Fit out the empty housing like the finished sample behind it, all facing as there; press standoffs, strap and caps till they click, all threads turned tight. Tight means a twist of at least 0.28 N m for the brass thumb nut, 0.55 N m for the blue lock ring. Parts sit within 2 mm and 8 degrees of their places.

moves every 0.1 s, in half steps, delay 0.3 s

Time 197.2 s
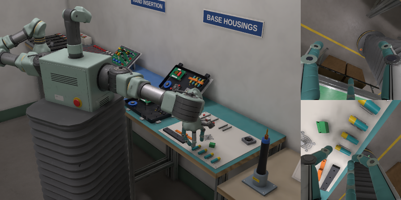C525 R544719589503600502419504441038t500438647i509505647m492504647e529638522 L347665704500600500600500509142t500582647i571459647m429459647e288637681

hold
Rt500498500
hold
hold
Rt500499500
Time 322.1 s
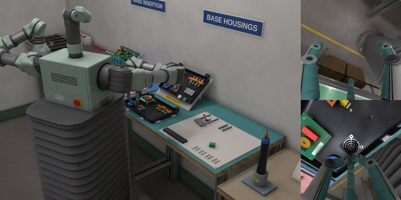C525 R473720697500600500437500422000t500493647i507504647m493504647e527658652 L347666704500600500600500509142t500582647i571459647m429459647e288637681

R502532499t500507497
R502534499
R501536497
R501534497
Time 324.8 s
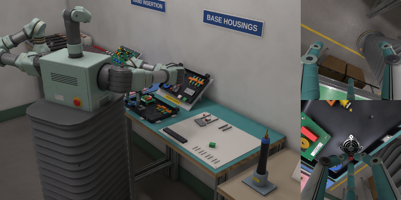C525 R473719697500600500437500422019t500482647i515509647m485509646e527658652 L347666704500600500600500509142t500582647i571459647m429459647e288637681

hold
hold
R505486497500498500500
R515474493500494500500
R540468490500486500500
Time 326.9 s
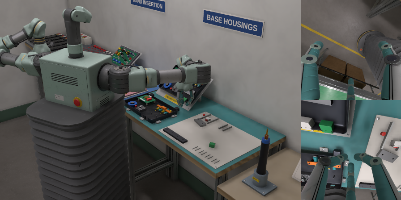C525 R550713680500600500536500407019t500482647i515509647m485509646e554641611 L347666704500600500600500509142t500582647i571459647m429459647e288637681

R579534480499470498500
R546542487499480498500
R520536495502488499500
R503522498
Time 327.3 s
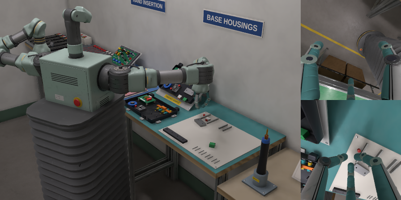C525 R567716676500600500554500416019t500482647i515509647m485509646e554641608 L347666704500600500600500509142t500582647i571459647m429459647e288637681

hold
hold
hold
hold
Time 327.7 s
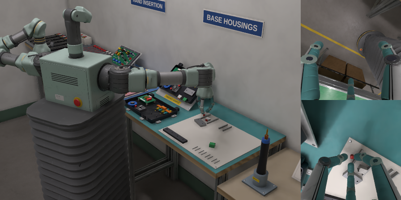C525 R569722676500600500559500419019t500482647i515509647m485509646e554644609 L347666704500600500600500509142t500582647i571459647m429459647e288637681

hold
R497498499
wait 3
R499506498
R498516497498498501500
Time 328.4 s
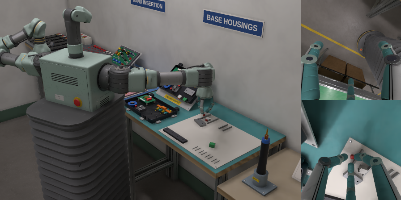C525 R569722676500600500559500419019t500482647i515509647m485509646e554644609 L347666704500600500600500509142t500582647i571459647m429459647e288637681

R498522497
R499522498
hold
R499504498
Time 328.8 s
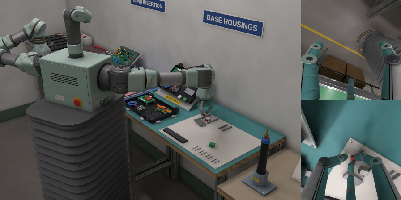C525 R569724676500600500559500420019t500482647i515509647m485509646e554645609 L347666704500600500600500509142t500582647i571459647m429459647e288637681

hold
hold
Rt500505500i496498500m504498500
R501498497
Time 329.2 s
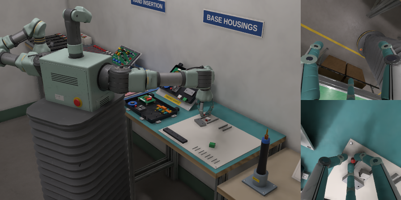C525 R569726676500600500559500420019t500483647i515509647m485509646e553646610 L347666704500600500600500509142t500582647i571459647m429459647e288637681

Rt500505500i496498500m504498500
Rt500505500
Rt500505500i500500499m500500499
Rt500505500i500501500m500501500
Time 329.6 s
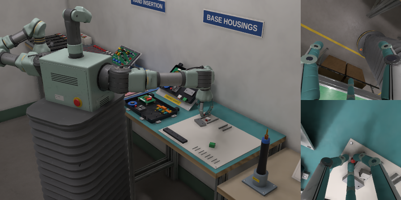C525 R569726676500600500559500420012t500488647i513507647m487507647e553646610 L347666704500600500600500509142t500582647i571459647m429459647e288637681

Rt500505500
Rt500502498i496498498m504498498
Rt500504497i492495496m508495496
Rt500503497
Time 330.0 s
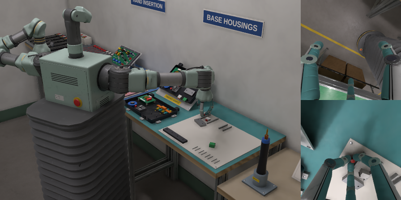C525 R569726676500600500559500420009t500493647i513508647m487508647e553646610 L347666704500600500600500509142t500582647i571459647m429459647e288637681

R498498501i493497497
R495496503i493498497m507497497
R492496507
R492498510
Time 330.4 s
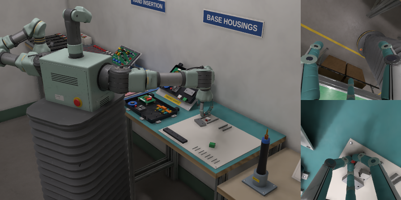C525 R569726676500600500559500420005t500494645i512505646m488506646e553646610 L347666704500600500600500509142t500582647i571459647m429459647e288637681

R493498509
R495498503
hold
hold
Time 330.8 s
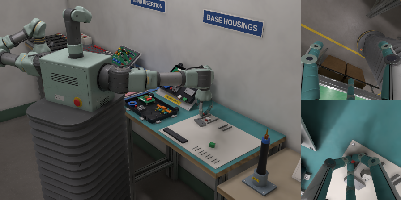C525 R568726677500600499559500420005t500494645i512505646m488506646e553647611 L347666704500600500600500509142t500582647i571459647m429459647e288637681

hold
Rt500502499i494499498m505498498
Rt500501499i498500499m502499499
Rt500499500i501500500m499500500
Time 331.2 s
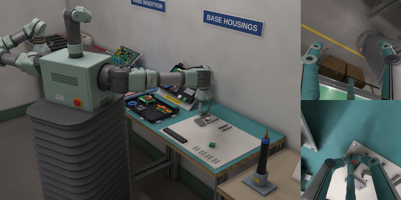C525 R567726678500600500559500420005t500494645i512505646m488506646e553646612 L347666704500600500600500509142t500582647i571459647m429459647e288637681

R499498498t500498500i502501500m498501500
Rt500497500i503502500m497502500
Rt500496500i504502500m496502500
Rt500492501i503503500m497502500
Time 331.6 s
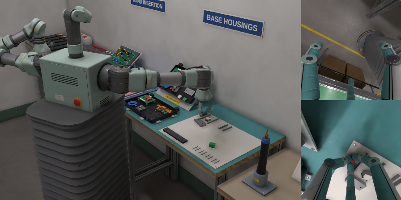C525 R567726678500600500559500420008t500493645i513506646m487507646e553646612 L347666704500600500600500509142t500582647i571459647m429459647e288637681

Rt500492501i500501500
Ri499501500m499501500
hold
hold
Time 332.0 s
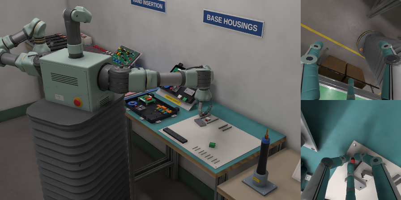C525 R567726678500600500559500420019t500485646i516509646m484509646e553646612 L347666704500600500600500509142t500582647i571459647m429459647e288637681

R501498497
R501498495
R503498493
R505498492
R503498493t500499500
hold
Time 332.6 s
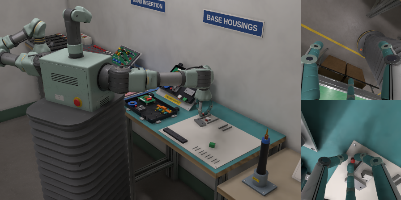C525 R568726677500600500559500420020t500483646i515509646m483509646e553646611 L347666704500600500600500509142t500582647i571459647m429459647e288637681

hold
Rm501500500
Rt500503499i496498498m504498498
Rt500507497i491495496m509496496
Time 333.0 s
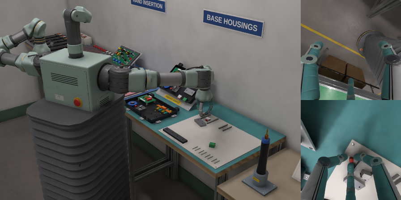C525 R568726677500600500559500420020t500482646i515509646m483509646e553646611 L347666704500600500600500509142t500582647i571459647m429459647e288637681

Rt500509496i489494494m511494494
Ri492495496m508495496
Rt500497502i503502502m497502502
Rt500500501i500500501m500500501
Rt500503499i495497498m505498498
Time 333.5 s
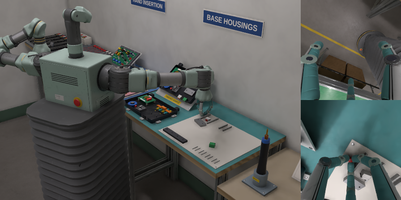C525 R568726677500600500559500420008t500487644i509505643m490506643e553646611 L347666704500600500600500509142t500582647i571459647m429459647e288637681

R499496498t500505498i493496497m507496497
R499486498t500506498i493496497m507496497
R497472499
R491452501
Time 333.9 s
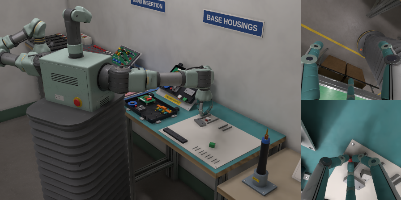C525 R568726677500600500559500420008t500487645i509505644m490506644e553646611 L347666704500600500600500509142t500582647i571459647m429459647e288637681

R478438502500502500500
R445440510
R411454519500504500500
R384474525500504500500
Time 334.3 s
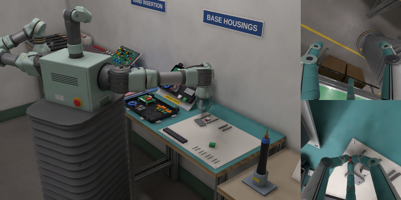C525 R567719677500600500559500419007t500488645i509505644m490506644e554643610 L347666704500600500600500509142t500582647i571459647m429459647e288637681

R376488526500504500500
R374496527500504500500
R374498527500504500500
R374498527501504502500
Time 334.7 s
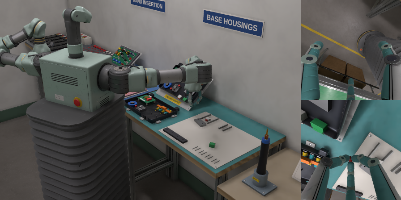C525 R545713682500600500557499418007t500488645i509505644m490506644e553640612 L347666704500600500600500509142t500582647i571459647m429459647e288637681

R374498527501504502500
R374498527501504502500
R374498527500504500500
R376498526500504500500
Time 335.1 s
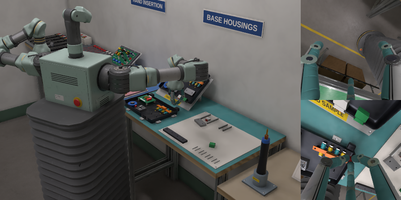C525 R524713687500600500555500417007t500488645i509505644m490506644e550641622 L347666704500600500600500509142t500582647i571459647m429459647e288637681

R377500525501504502500
R390508522501504502500
R405518517
R439526511
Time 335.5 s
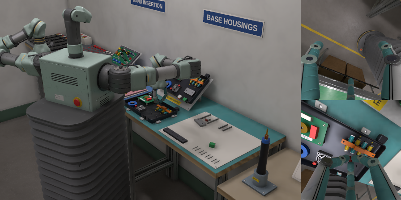C525 R501713692501600500553500415007t500488645i509505644m490506644e542643636 L347666704500600500600500509142t500582647i571459647m429459647e288637681

R470530504
R493522500
hold
hold
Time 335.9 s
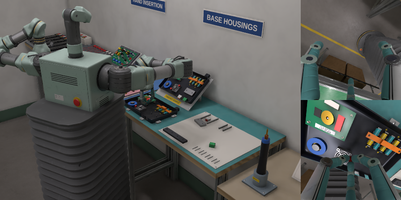C525 R487718695500600500552500415007t500488645i509505644m490506644e536647645 L347666704500600500600500509142t500582647i571459647m429459647e288637681

hold
hold
hold
R502498496
hold
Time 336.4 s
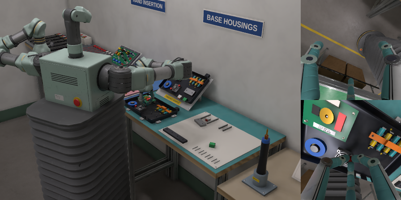C525 R487719695500600500552500415007t500488645i509505644m490506644e535648645 L347666704500600500600500509142t500582647i571459647m429459647e288637681

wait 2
R502498496500502500500
R503500493
hold
R501502497
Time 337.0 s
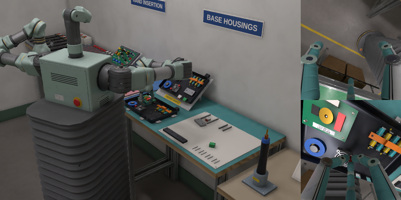C525 R487719695500600500552500414007t500488645i509505644m490506644e536648645 L347666704500600500600500509142t500582647i571459647m429459647e288637681

R501504497
R501506497
R501506497
R501506497
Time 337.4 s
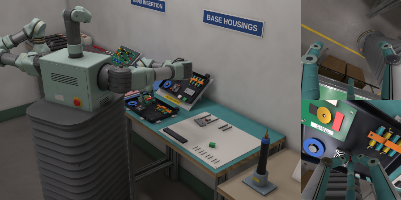C525 R488720695500600500551500414007t500488645i509505644m490506644e536649645 L347666704500600500600500509142t500582647i571459647m429459647e288637681

R501504497
hold
hold
Rt500503498i497498498m503498498
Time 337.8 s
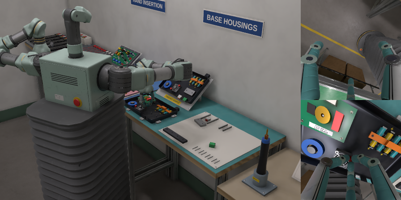C525 R488722695500600500551500414007t500487645i509505644m490506644e536650644 L347666704500600500600500509142t500582647i571459647m429459647e288637681

Rt500501500i499500500m501500500
R501496497t500499500i501501500m499501500
R501490497t500499500
R501482497
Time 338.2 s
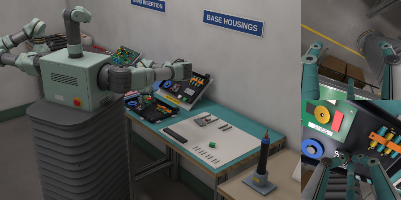C525 R488722695500600500551500414008t500487645i509505645m490506644e536650644 L347666704500600500600500509142t500582647i571459647m429459647e288637681

R501476497
R499480498
R499488498
hold
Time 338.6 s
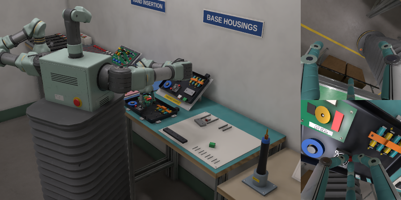C525 R488719695500600500551500414010t500486646i510506645m489507645e536648644 L347666704500600500600500509142t500582647i571459647m429459647e288637681

hold
hold
R500498500t500503501i499499502m500500502
hold
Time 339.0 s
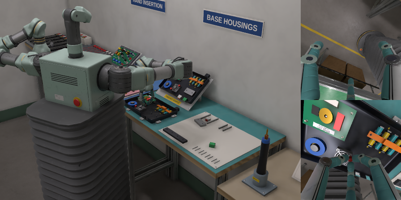C525 R487718695500600500551500414010t500486646i510506645m489507645e536648645 L347666704500600500600500509142t500582647i571459647m429459647e288637681

R500498500t500503501m501499502
R500500500t500504500i496498500m503498500
R499504498t500505500i496497500m504498500
R501510497t500505500i496497500m505497500
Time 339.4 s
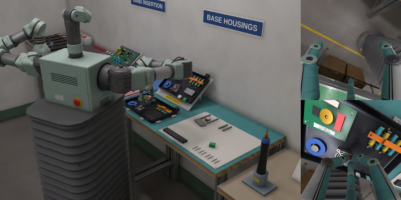C525 R487718695500600500551500414007t500489647i509505647m489506647e536648645 L347666704500600500600500509142t500582647i571459647m429459647e288637681

R501516497t500505500i496498500m504498500
R501520497t500501499i498499499m501499499
R500524496t500506496i491495494m506496495
R501530495
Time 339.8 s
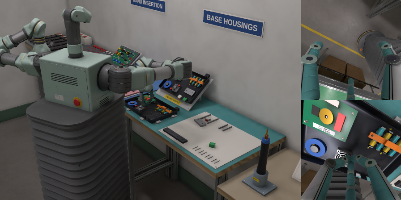C525 R487720695500600500551500414001t500493647i507504648m492505647e536649645 L347666704500600500600500509142t500582647i571459647m429459647e288637681

R500532496t500505497
R501534495i492495496
R501534495
R501532495
